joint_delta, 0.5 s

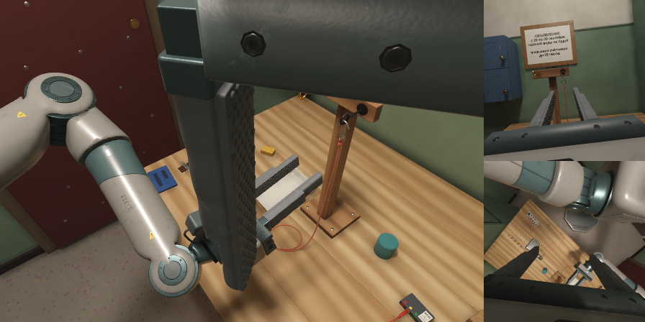R joints -1 132 57 124 -25 98 -117, 258 -255 1368, 0 0 -100, 0 100 0, 128. L joints 89 3 -119 124 -29 -94 -64, 561 -181 1131, 80 -57 20, -59 -81 4, 46. Torso joints 731. Camera 182 -219 1520, 67 26 -69, 32 -95 -5

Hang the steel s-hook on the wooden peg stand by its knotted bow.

L489502490518483479491500
